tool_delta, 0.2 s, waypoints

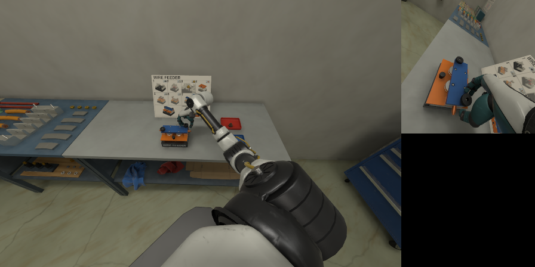R -86 560 588, 0 100 0, -93 0 37, 40, tips 15 20 124, 24 75 125, 7 75 125, -10 41 61, -22 40 56. Base. Head -43 47. Camera 675, 0 73 68, 100 0 0

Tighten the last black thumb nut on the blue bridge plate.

R506510499500500500501t500499500i500501500m500500500r500500504l500500502 B500500500
